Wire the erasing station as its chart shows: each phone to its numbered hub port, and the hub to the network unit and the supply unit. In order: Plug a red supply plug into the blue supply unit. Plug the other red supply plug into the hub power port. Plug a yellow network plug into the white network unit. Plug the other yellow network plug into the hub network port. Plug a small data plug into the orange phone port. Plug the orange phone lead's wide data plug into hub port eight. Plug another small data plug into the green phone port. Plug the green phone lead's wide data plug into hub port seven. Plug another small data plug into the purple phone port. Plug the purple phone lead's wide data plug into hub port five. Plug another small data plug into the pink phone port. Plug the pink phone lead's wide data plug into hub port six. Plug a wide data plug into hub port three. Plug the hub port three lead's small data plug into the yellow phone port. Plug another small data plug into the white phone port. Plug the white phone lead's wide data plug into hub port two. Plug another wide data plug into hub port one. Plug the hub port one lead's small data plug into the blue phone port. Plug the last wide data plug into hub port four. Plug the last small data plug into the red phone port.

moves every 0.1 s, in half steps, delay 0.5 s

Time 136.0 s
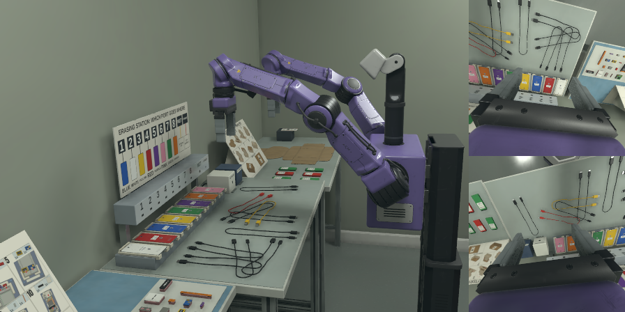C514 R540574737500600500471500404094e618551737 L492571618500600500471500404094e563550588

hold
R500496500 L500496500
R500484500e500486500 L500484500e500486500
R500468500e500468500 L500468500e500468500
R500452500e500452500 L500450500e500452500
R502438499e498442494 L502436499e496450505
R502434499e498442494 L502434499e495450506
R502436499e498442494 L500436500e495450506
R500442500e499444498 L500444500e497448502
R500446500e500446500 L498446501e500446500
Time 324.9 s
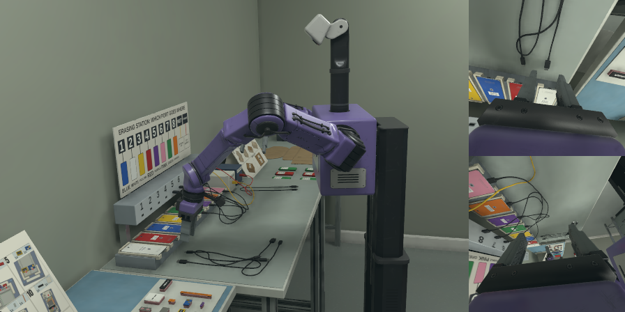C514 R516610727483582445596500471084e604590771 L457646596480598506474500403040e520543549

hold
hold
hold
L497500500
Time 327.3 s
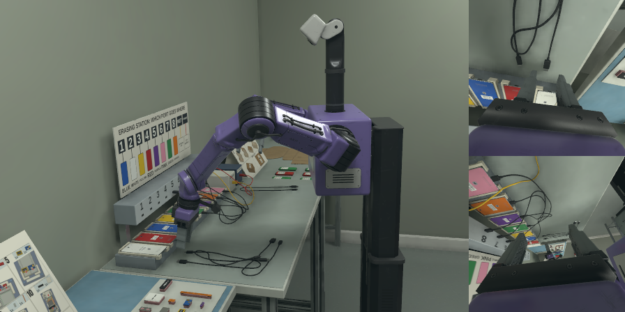C514 R512610727483582445596500471084e600590771 L453651597480598505474500403040e514545551

L501570502e475538514
L500574503
L500562500503500500500
L502546499
hold
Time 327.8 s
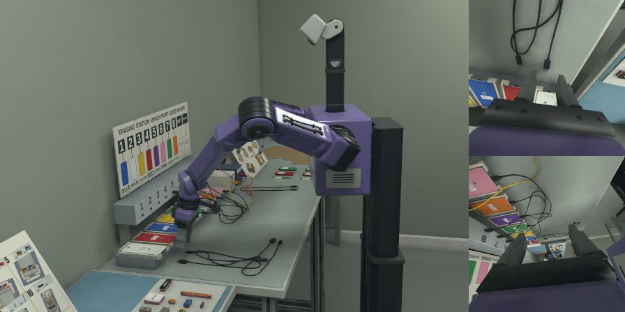C514 R512610727483582445596500471084e600590771 L453652597480598505474500403038e513545551

L500510500
hold
L500502500498500501468
hold
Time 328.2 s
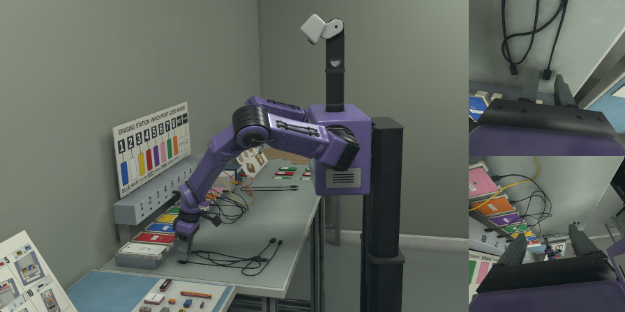C514 R512610727483582445596500471084e600590771 L453664597480598505474500403032e509552554

L502500499
hold
hold
hold
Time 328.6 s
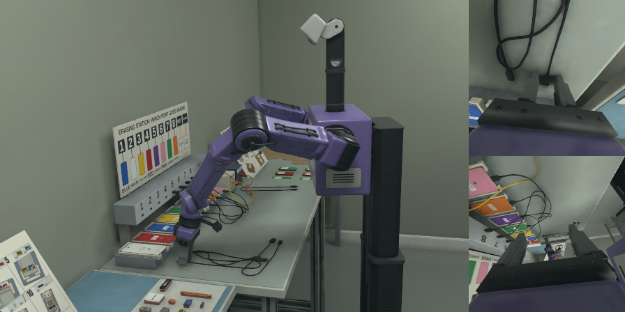C514 R512610727483582445596500471084e600590771 L453667597480598506474501403032e509553554

hold
L496490501
L494478502
L503454498501500502500
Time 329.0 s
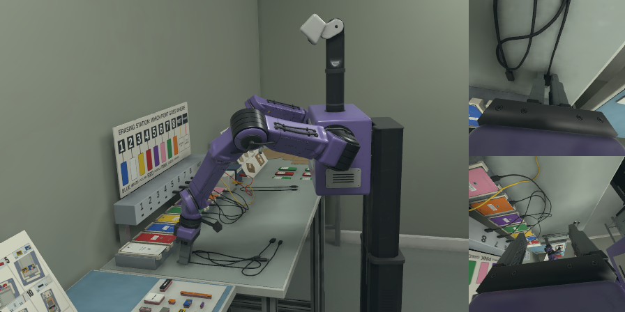C514 R512610727483582445596500471084e600590771 L453667597480598506474500403015e508553555

L518432491502500506500
L542412483503500508500e555430456
L560398477503500510500e575420446
L572392473504502512500
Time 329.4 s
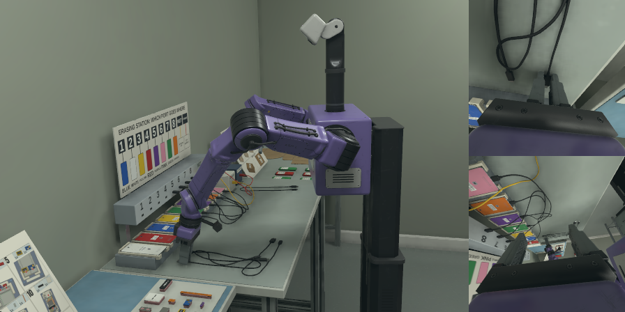C514 R512610727483582445596500471084e600590771 L453666597480598506474500403015e508553555

L575388473504502512500
L575386476504502512500
L571382481502500513500e619444438
L568376487502500513500
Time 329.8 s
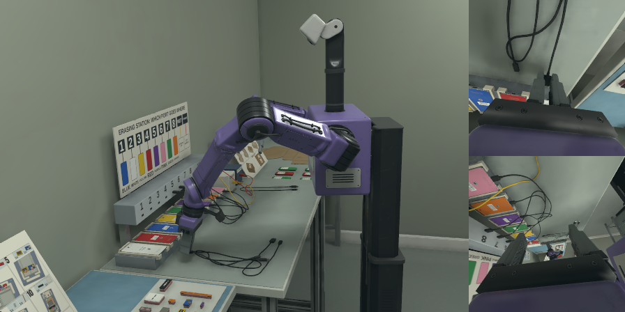C514 R512610727483582445596500471084e600590771 L456655595476597507474500403015e513545552

L563372490502500513500e626478435
L555378496503502510500e603540404
L547388499503502510500e571608381
L541392501503502510500e543646385
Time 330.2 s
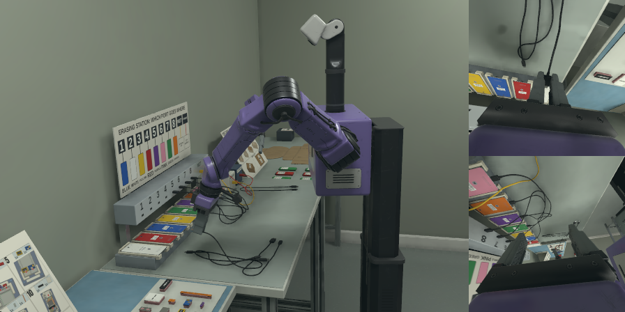C514 R512610727483582445596500471084e600590771 L467639591470595509473501404015e529532541

L540384497504500512500e528644411
L545374496502500513500e522612443
L546366501502500513500e517570467
L544366505502500513500e510530487
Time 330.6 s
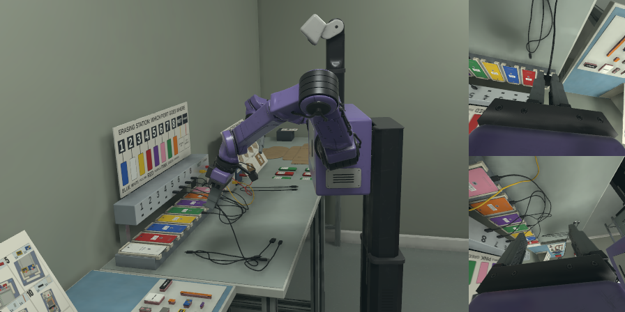C514 R512610727483582445596500471084e600590771 L479616590462592512472501404015e550528530

L536372511503500510500e502500499
L526382515503500510500e493482508
L517392520502502509500e486468515
L510400523503502508500e482464519
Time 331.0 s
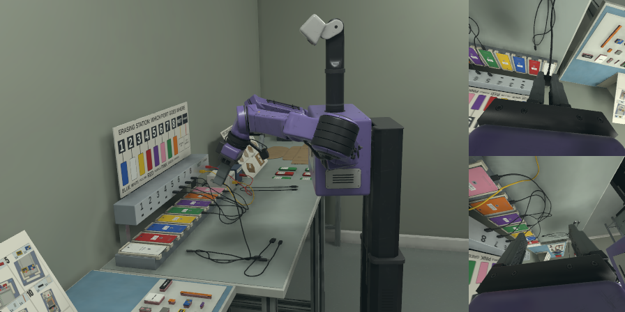C514 R512610727483582445596500471084e600590771 L486596590455588514472501404015e556551513

L505406526502502506500e477462522
L503410528502500506500e473464523
L501412527502500506500e471464525
L501412527502500506500e469466526
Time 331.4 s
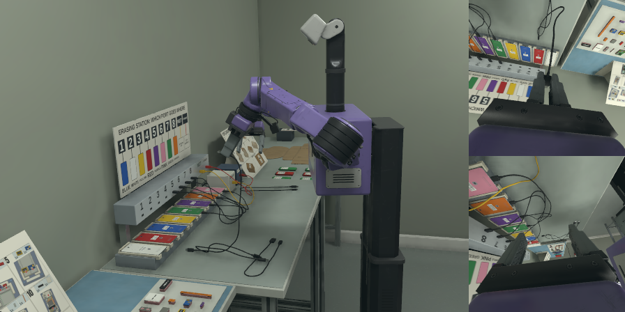C514 R512610727483582445596500471084e600590771 L492576591449585515472500404015e557554512

L499414526502502506500e473464528
L499412526502502506500e481458532
L500404523502502506500e484456535
L500396520502500506500e482456539
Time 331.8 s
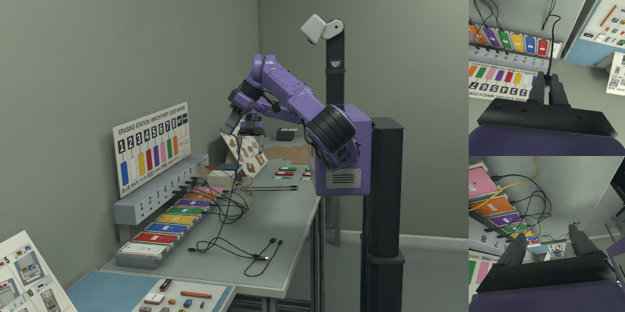C514 R512610727483582445596500471084e600590771 L493560596446583516471500404015e554548515

L496390515e484452542
L494386512e489448546
L493386508
L495394506501500502500
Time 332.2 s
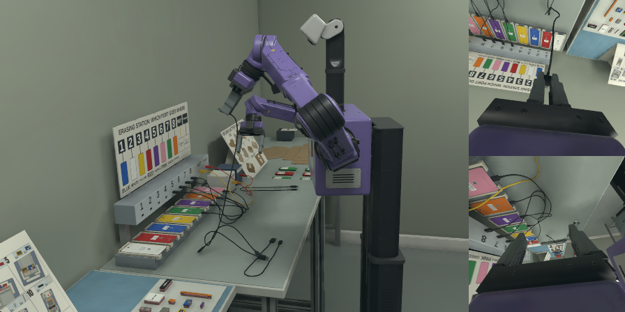C514 R512610727483582445596500471084e600590771 L492547599444581517471500404015e549541520

L496410505
L495430504
L497458502500500503500
L497480500
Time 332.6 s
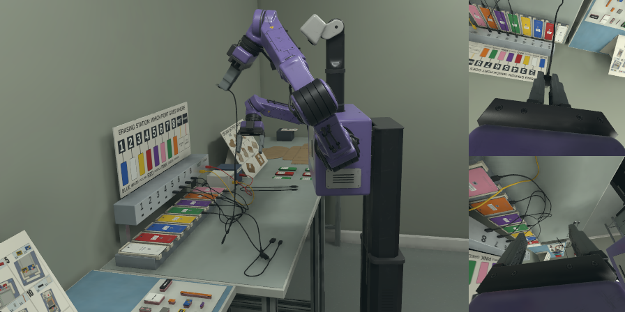C514 R512610727483582445596500471084e600590771 L492527602442580518471500404015e547533527

hold
hold
hold
hold
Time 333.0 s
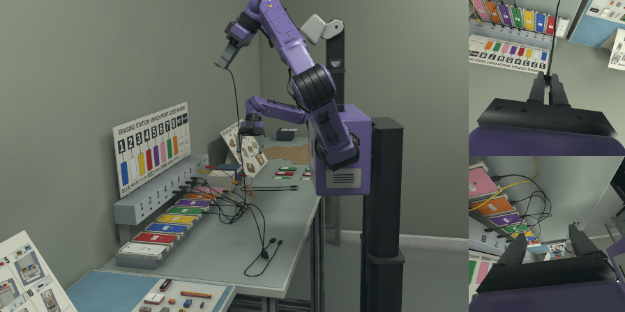C514 R512610727483582445596500471084e600590771 L491513603442579518470501404015e548525534

hold
hold
hold
hold
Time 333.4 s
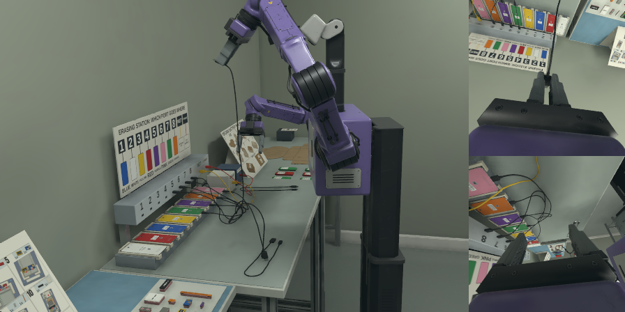C514 R512610727483582445596500471084e600590771 L491511603441579518470500404015e548524536

hold
L500482503503500508500e494502502
L500464507504500515500e488502504
L498442511508500524500e483500508
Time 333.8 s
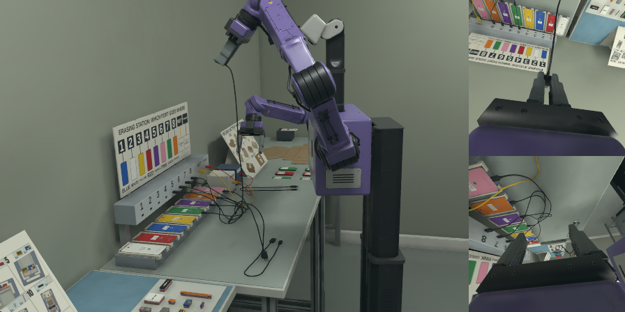C514 R512610727483582445596500471084e600590771 L491511603441579518470500404015e548524536

L498426514509500531500e488496511
L498416514511500534500e494494512
L499414516512500536500e497492512
L500422513510500533500
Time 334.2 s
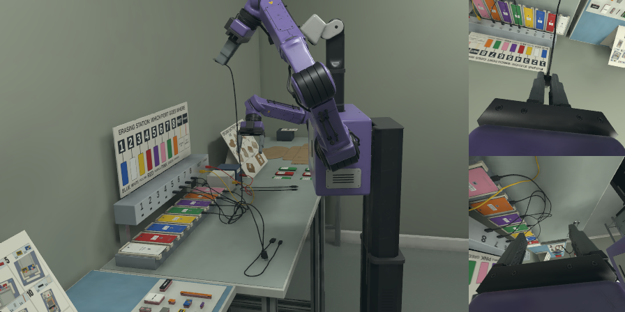C514 R512610727483582445596500471084e600590771 L491510603440578519470500404015e548524536

L498436511509500528500
L499460506
L500480503
hold
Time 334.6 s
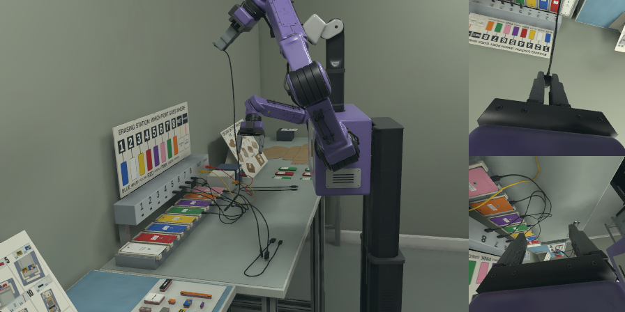C514 R512610727483582445596500471084e600590771 L491498605428566522470500405015e546523538

L500498500501500502500
hold
hold
hold
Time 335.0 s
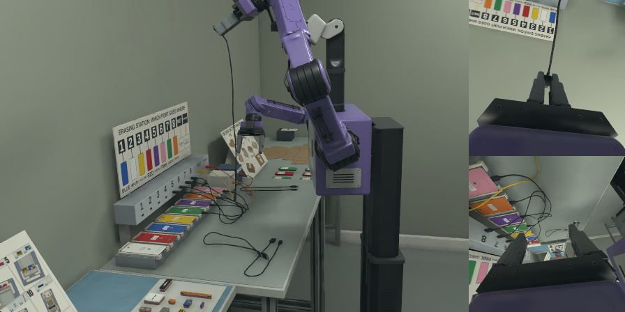C514 R512610727483582445596500471084e600590771 L491488607420554525470500404015e546522539

hold
hold
hold
hold
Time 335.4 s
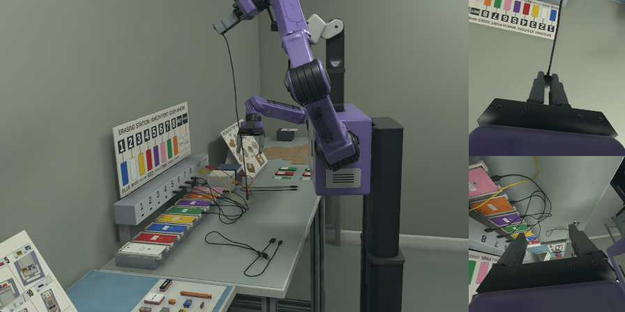C514 R512610727483582445596500471084e600590771 L491488607419553525470500405015e546522539

hold
hold
hold
hold
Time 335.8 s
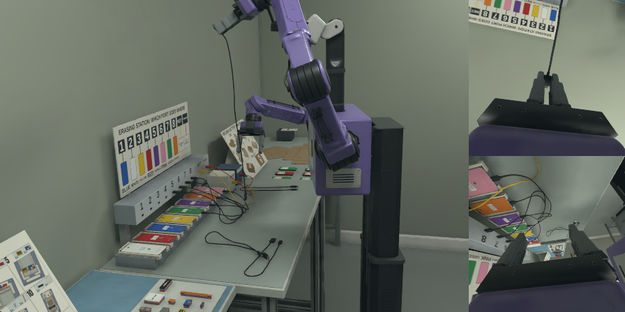C514 R512610727483582445596500471084e600590771 L491488607419553525470500405015e546522539

hold
hold
hold
hold
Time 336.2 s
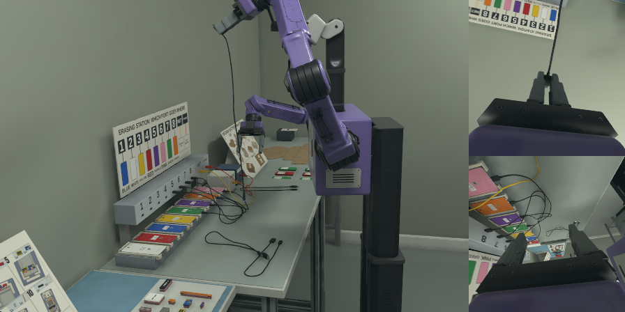C514 R512610727483582445596500471084e600590771 L491488607419553525470500405015e546522539

hold
hold
hold
hold
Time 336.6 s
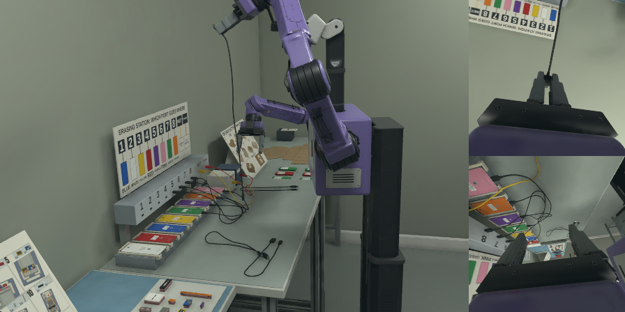C514 R512610727483582445596500471084e600590771 L491488607419553525470500405015e546522539

hold
hold
hold
hold
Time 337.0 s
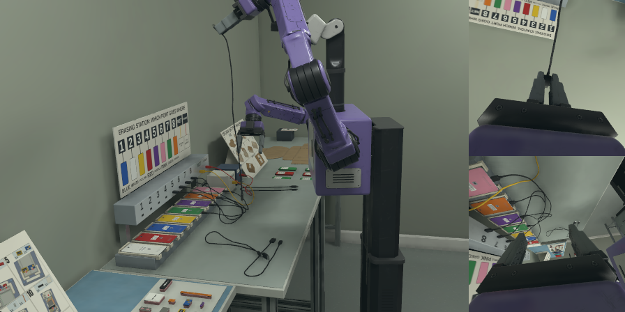C514 R512610727483582445596500471084e600590771 L491488607419553525470500405015e546522539

hold
hold
hold
hold
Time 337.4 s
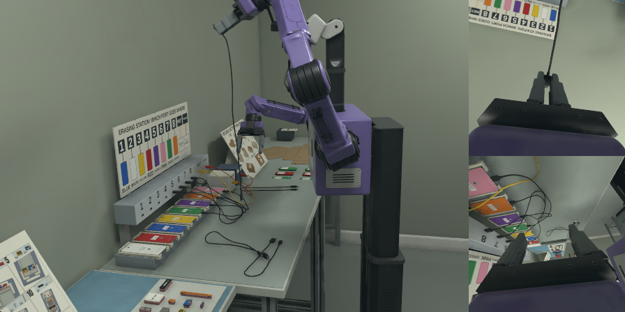C514 R512610727483582445596500471084e600590771 L491488607419553525470500405015e546522539

hold
hold
L504514525499498498500
L507532550499494496500
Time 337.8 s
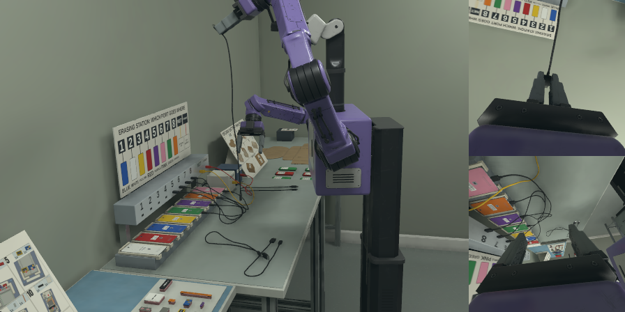C514 R512610727483582445596500471084e600590771 L491488607419553525470500405015e546522539

L514552585497490492500e496478538
L520564606497488490500e496472551
L522570619496488488500e497466565
L522574622497488490500e500462573
L522576622497488490500e500464583
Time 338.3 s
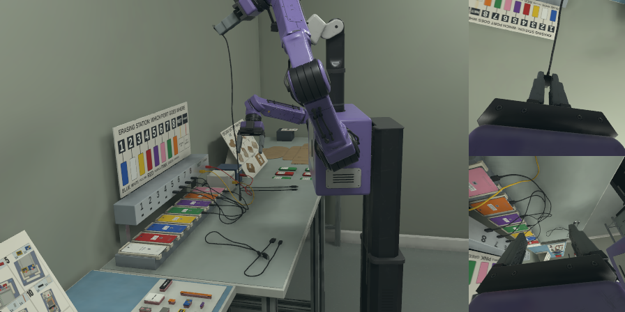C514 R512610727483582445596500471084e600590771 L491489609419553525471500404015e546522539

L522576622499488488500e489470591
L522574622499488488500e482476602
L521574624499488488500e484480608
L521576624499488488500e494484612
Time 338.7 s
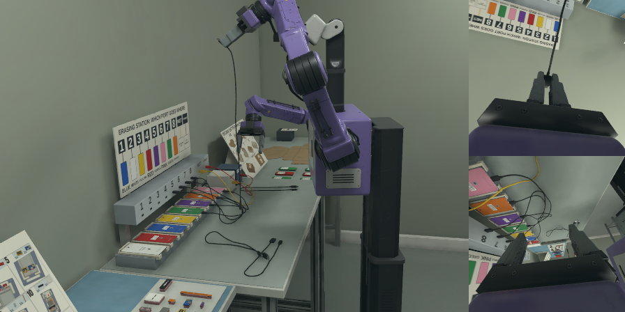C514 R512610727483582445596500471084e600590771 L494499626421558518478500403015e545518547

L521576624499488488500e504488618
L523576623499486488500e508494620
L523572616500488490500e509502618
L518568590501490492500e505508589
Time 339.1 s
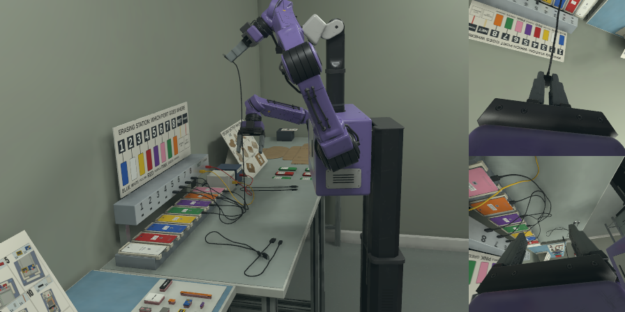C514 R512610727483582445596500471084e600590771 L497512646424563512485500401015e544512561

L511558557e500510553
L505546526e493506520
L501538502500500497500
L501542474500500493500
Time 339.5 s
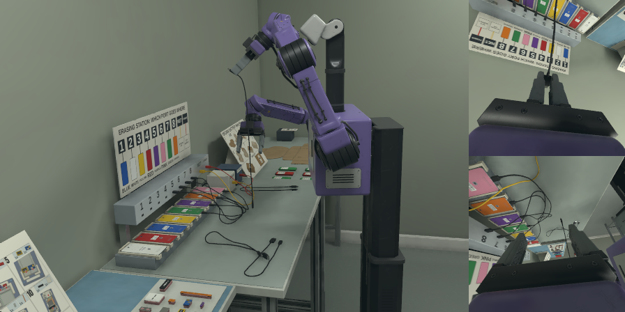C514 R512610727483582445596500471084e600590771 L501524667427569505493499400015e544510581

L503554450500500487500
L504564422500500480500e471506419
L507570400499500473500e466512398
L506574382497502467500e460522385
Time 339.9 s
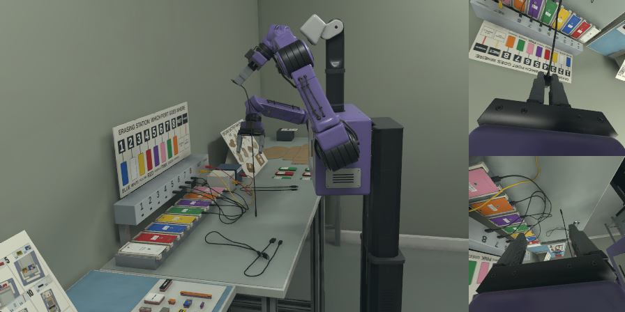C514 R512610728483582445596500471084e600590771 L502534677429571503496500400015e545511593

L509580376497504462500e461532379
L510588374496510458500e457548374
L507598380495516456500e463560375
L490612397494520459500e456570393
